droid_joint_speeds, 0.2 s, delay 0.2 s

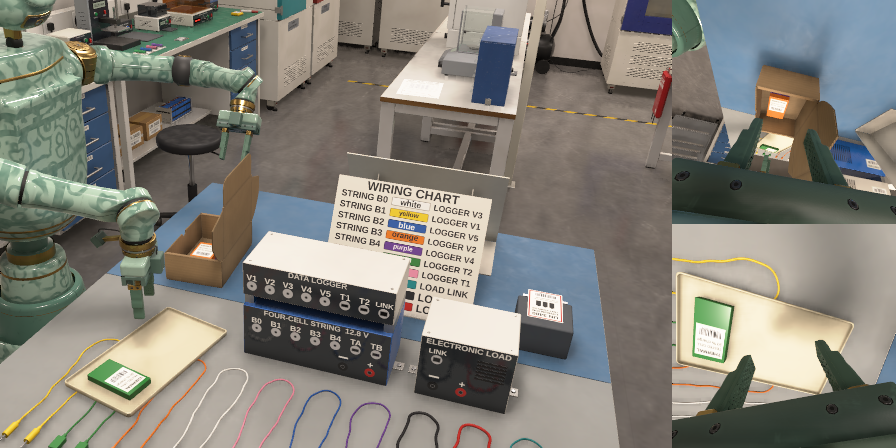R joints 98 50 -110 78 120 -85 39, 538 -364 111, 0 1 -100, -22 97 0, 72. L joints 81 49 -72 87 135 -89 -30, 529 195 216, 1 -58 -81, 100 0 0, 50. Torso joints 351. Base. Camera 1114 -1379 893, -16 87 -46, 98 21 5

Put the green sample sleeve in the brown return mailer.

[-0.08, 0.09, 0.04, -0.48, 0.13, -0.02, 0.14, 0.34, 0.00, 0.00, 0.00, 0.00, 0.00, 0.00, 0.00, 0.54, -0.001, 0.000, 0.000, 0.00]
